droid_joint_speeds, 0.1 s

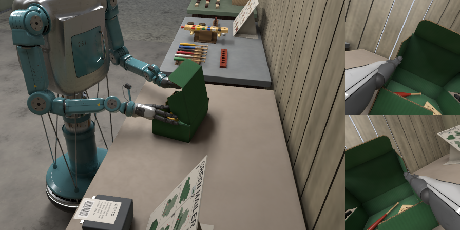R joints 15 15 -32 93 -20 -17 109, 557 -50 79, 48 80 -35, 87 -47 12, 30, tips 52 104 77, 27 144 96, 4 154 102. L joints 7 11 -21 97 -8 -17 90, 550 92 77, 55 -76 -35, -83 -55 -12, 31, tips 57 -102 76, 27 -144 96, 4 -153 102. Torso joints 308. Base. Camera 1067 -1066 777, -36 77 -53, 90 44 3

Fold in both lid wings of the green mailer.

[-0.12, -0.06, 0.08, -0.17, -0.16, 0.19, -0.11, 0.70, 0.025, 0.006, -0.020, 0.000, 0.000, 0.000, 0.000, 0.000, 0.000, -0.16, -0.18, 0.13, -0.18, -0.20, 0.26, -0.11, 0.68, 0.009, -0.002, -0.012, -0.005, -0.014, -0.016, 0.000, 0.000, 0.000, 0.000, 0.000, 0.000, 0.00]
